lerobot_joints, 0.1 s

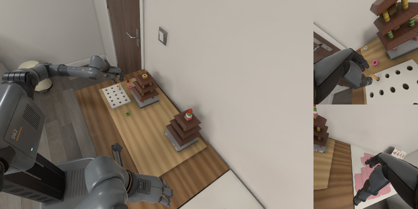R joints 63 96 -43 102 -100 76 -138, 561 -340 1095, 0 -1 -100, 96 -30 0, 96, tips 17 -13 122, 29 106 123, 6 107 125, -18 107 121. L joints -8 63 2 127 33 -81 59, 498 424 909, 2 1 -100, -87 -49 -2, 27, tips 17 -25 123, 25 -69 125, 6 -69 125, -13 -40 67. Torso joints 603. Base. Camera 530 -440 1664, 19 61 -77, 97 -24 5
{"right_j1.pos": 62.8, "right_j2.pos": 96.3, "right_j3.pos": -43.3, "right_j4.pos": 101.8, "right_j5.pos": -99.7, "right_j6.pos": 76.2, "right_j7.pos": -137.5, "right_grip.pos": 100, "right_thumb_x.pos": 16.9, "right_thumb_y.pos": -12.7, "right_thumb_z.pos": 121.9, "right_index_x.pos": 29.1, "right_index_y.pos": 106.0, "right_index_z.pos": 123.5, "right_middle_x.pos": 5.6, "right_middle_y.pos": 107.0, "right_middle_z.pos": 124.6, "right_ring_x.pos": -18.0, "right_ring_y.pos": 106.8, "right_ring_z.pos": 121.1, "left_j1.pos": -7.9, "left_j2.pos": 63.2, "left_j3.pos": 2.3, "left_j4.pos": 127.0, "left_j5.pos": 32.6, "left_j6.pos": -80.5, "left_j7.pos": 58.5, "left_grip.pos": 29, "left_thumb_x.pos": 16.9, "left_thumb_y.pos": -24.7, "left_thumb_z.pos": 123.4, "left_index_x.pos": 25.5, "left_index_y.pos": -68.7, "left_index_z.pos": 125.1, "left_middle_x.pos": 5.6, "left_middle_y.pos": -68.6, "left_middle_z.pos": 124.5, "left_ring_x.pos": -13.1, "left_ring_y.pos": -40.1, "left_ring_z.pos": 66.5, "t1.pos": 603.3, "forward.pos": 0.0, "left.pos": 0.0, "turn_left.pos": 0.0}

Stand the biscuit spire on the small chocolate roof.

{"right_j1.pos": 62.7, "right_j2.pos": 96.5, "right_j3.pos": -43.3, "right_j4.pos": 101.9, "right_j5.pos": -99.6, "right_j6.pos": 76.0, "right_j7.pos": -137.6, "right_grip.pos": 100, "right_thumb_x.pos": 16.8, "right_thumb_y.pos": -12.7, "right_thumb_z.pos": 121.9, "right_index_x.pos": 29.1, "right_index_y.pos": 105.9, "right_index_z.pos": 123.5, "right_middle_x.pos": 5.6, "right_middle_y.pos": 107.0, "right_middle_z.pos": 124.6, "right_ring_x.pos": -18.0, "right_ring_y.pos": 106.8, "right_ring_z.pos": 121.1, "left_j1.pos": -7.7, "left_j2.pos": 63.1, "left_j3.pos": 1.7, "left_j4.pos": 126.7, "left_j5.pos": 32.3, "left_j6.pos": -80.9, "left_j7.pos": 59.0, "left_grip.pos": 28, "left_thumb_x.pos": 17.2, "left_thumb_y.pos": -24.9, "left_thumb_z.pos": 124.1, "left_index_x.pos": 25.5, "left_index_y.pos": -68.7, "left_index_z.pos": 125.1, "left_middle_x.pos": 5.6, "left_middle_y.pos": -68.7, "left_middle_z.pos": 125.0, "left_ring_x.pos": -13.1, "left_ring_y.pos": -40.1, "left_ring_z.pos": 65.8, "t1.pos": 603.3, "forward.pos": 0.0, "left.pos": 0.0, "turn_left.pos": 0.0}
